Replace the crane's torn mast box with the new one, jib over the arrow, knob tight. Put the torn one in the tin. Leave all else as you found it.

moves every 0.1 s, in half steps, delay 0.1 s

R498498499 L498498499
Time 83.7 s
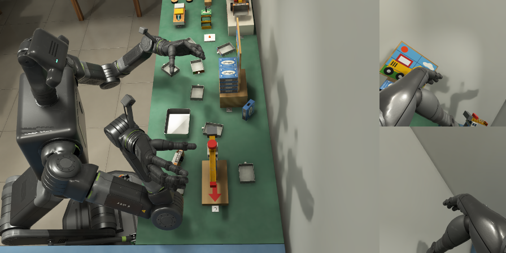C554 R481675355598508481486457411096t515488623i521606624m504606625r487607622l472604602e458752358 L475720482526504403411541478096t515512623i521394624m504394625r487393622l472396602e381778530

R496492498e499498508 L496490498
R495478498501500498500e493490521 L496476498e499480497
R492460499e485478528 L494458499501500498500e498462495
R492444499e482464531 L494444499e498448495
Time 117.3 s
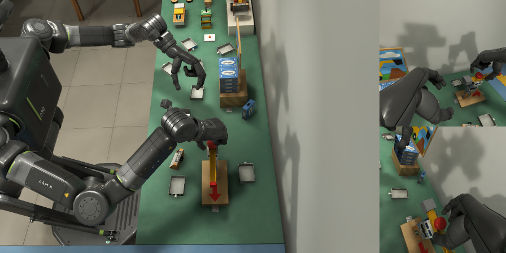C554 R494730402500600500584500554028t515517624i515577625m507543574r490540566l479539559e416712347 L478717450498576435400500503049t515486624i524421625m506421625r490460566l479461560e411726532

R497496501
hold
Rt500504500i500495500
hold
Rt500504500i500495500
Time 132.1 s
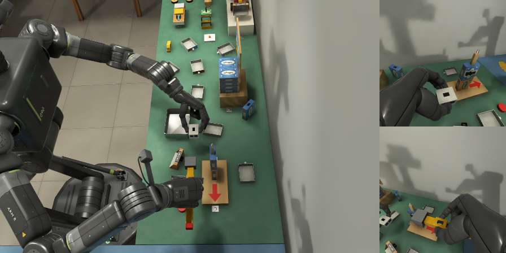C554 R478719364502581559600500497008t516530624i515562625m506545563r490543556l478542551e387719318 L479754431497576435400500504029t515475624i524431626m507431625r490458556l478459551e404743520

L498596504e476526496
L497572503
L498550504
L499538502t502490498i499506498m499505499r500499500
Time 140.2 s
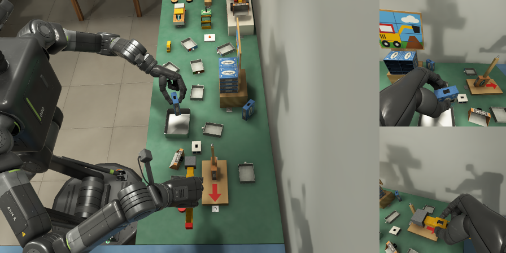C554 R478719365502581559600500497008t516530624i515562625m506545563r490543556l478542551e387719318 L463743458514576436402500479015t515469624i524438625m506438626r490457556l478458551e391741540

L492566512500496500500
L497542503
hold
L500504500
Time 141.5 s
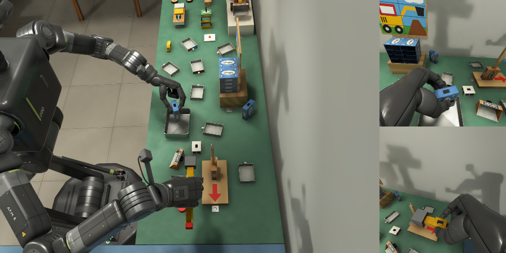C554 R478719365502581559600500497008t516530624i515562625m506545563r490543556l478542551e387719318 L462755460515576436403500477015t515469624i524438625m506438626r490457556l478458551e381746542

L493548506e478508505
L493552506
L493550506
L496540505
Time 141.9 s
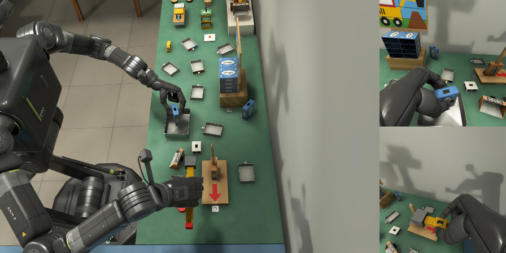C554 R478719365502581559600500497008t516530624i515562625m506545563r490543556l478542551e387719318 L461763461515576436403500477015t515469624i524438625m506438626r490457556l478458551e378747543

L497530501
L499524502
L500514500
hold
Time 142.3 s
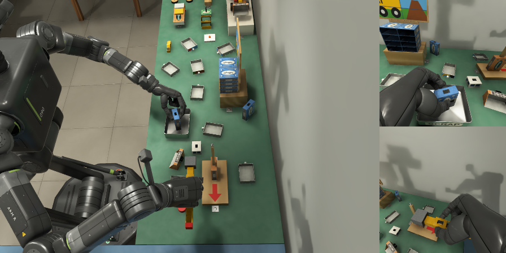C554 R478719365502581559600500497008t516530624i515562625m506545563r490543556l478542551e387719318 L460770461515576436403500477015t515469624i524438625m506438626r490457556l478458551e375749542

L497500501
hold
hold
L499498502t500496499i500502499m500502499
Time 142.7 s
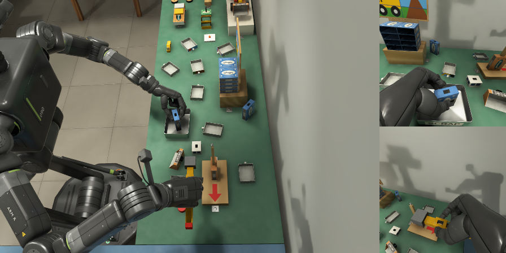C554 R478719365502581559600500497008t516530624i515562625m506545563r490543556l478542551e387719318 L460771461515576436403500477015t515469624i524438625m506438626r490457556l478458551e375749542

Lt500501500i499500500m500501500
L499496502i500499500m500499500
Lt500501500i500498500m500498500
L500496500t500502500i500497500m500498500
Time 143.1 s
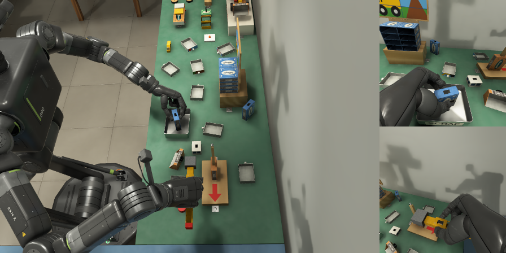C554 R478719365502581559600500497008t516530624i515562625m506545563r490543556l478542551e387719318 L460771461515576436403500477018t515471624i523437625m506437626r490457556l478458551e375749542

L500494500t500503500i500497500m500497500
Rt501515495i502486496 L500486500t500508500i500492500m500491500r500502504l500500502
L497474501t500512500i500488500m500487499r500501504l500501503
L497450501t500509500r500502507l501503504
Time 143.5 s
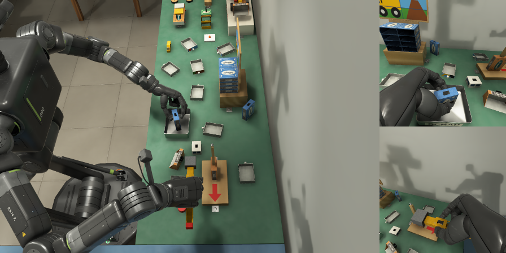C554 R478719365502581559600500497008t516531624i515562626m506545563r490543556l478542551e387719318 L461769461515576436403500477031t515477624i524430625m506430626r490458558l478459552e375749542

L499432502l501502505
L502432501510506498500r500500503l500500503
L505446498522512495500r500500502l500500503
L512460497530516491500r500500502
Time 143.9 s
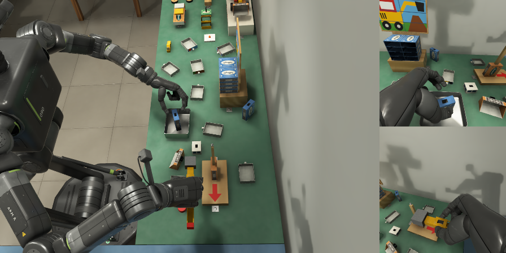C554 R478719365502581559600500497007t516531624i515563626m506545563r490543556l478542551e387719318 L461758461514578439402502479046t515483624i524423625m506423625r490459564l478461557e379746543

L519470497533516490500
L523476497535518491500r500500501l501500501
L529474498535518491500
L537474497535518491500
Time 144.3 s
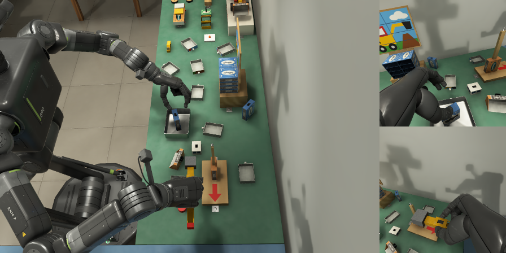C554 R478719365502581559600500497007t516531624i515563626m506545563r490543556l478542551e387719318 L465753461513589456401511492046t515484624i524423625m506422625r490459565l479461559e389741542

L541474496535518491500e559462480
L545476496535518491500
L549476498535518491500
L554478498535518491500
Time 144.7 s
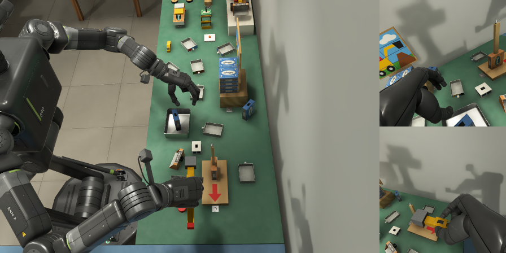C554 R478719365502581559600500497007t516531624i515563626m506545563r490543556l478542551e387719318 L473749461514596476402516507046t515484624i524423625m506422625r490459566l479461559e400734538

L558478497535518489500
L561482496535518489500
L563484497535518489500
L564488498535518489500
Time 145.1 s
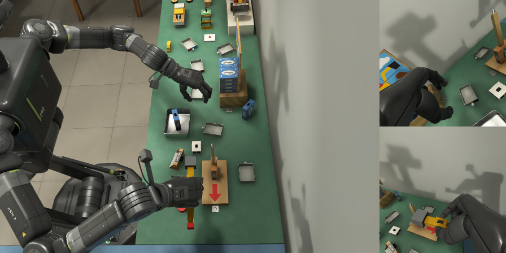C554 R478719365502581559600500497007t516531624i515563626m506545563r490543556l478542551e387719318 L485746461518598497405519523046t515484624i524423625m506422625r490459566l479461559e410728532

L566490499535518491500
L567496497535518491500
Rt501513496i503484495 L566498499534518489500
L564506498534518489500
